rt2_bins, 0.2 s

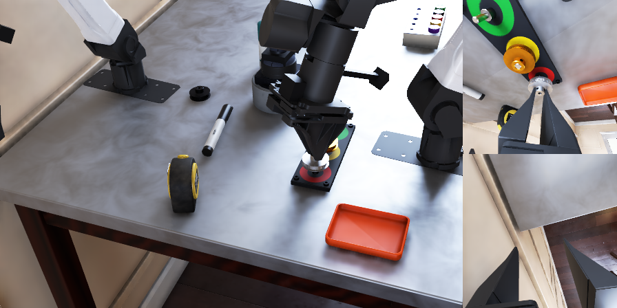R 399 -300 969, -5 -3 -100, -2 100 -3, 75. L 178 144 899, 31 -21 -93, 57 82 0, 15. Camera 814 394 1423, -67 -42 -61, -48 88 -8

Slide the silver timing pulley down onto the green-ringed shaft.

0 128 128 128 128 128 128 0 128 128 133 128 127 128 212
